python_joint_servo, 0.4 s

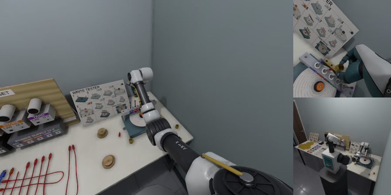R joints 52 5 71 11 -87 -10, 663 -251 271, 0 0 -100, 98 18 0, 8, tips 15 30 124, 16 62 125, 7 45 63, -10 42 56, -22 41 51. Torso joints 421. Base. Camera 73 -41 736, 70 -36 -62, -45 -89 0
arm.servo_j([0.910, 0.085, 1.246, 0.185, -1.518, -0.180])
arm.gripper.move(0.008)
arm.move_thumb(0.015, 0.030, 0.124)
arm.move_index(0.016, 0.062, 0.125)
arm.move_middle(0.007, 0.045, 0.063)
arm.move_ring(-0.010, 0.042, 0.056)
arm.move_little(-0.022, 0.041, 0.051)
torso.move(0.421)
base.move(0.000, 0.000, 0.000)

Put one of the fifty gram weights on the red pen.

arm.servo_j([0.896, 0.089, 1.231, 0.189, -1.491, -0.185])
arm.gripper.move(0.000)
arm.move_thumb(0.016, 0.041, 0.121)
arm.move_index(0.017, 0.053, 0.122)
arm.move_ring(-0.011, 0.042, 0.056)
arm.move_little(-0.021, 0.041, 0.051)
